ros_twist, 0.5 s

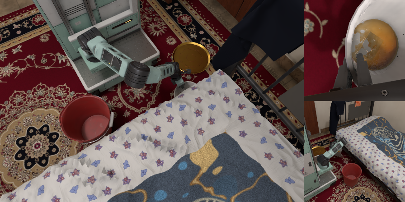R 592 284 117, 27 30 -91, 95 -22 21, 10. Camera 1024 -233 1364, -33 21 -92, 53 85 0

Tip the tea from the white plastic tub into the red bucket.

twist: {linear: {x: -0.132, y: 0.002, z: 0.043}, angular: {x: 0.00, y: 0.00, z: 0.00}}
gripper: {position: 0.000}
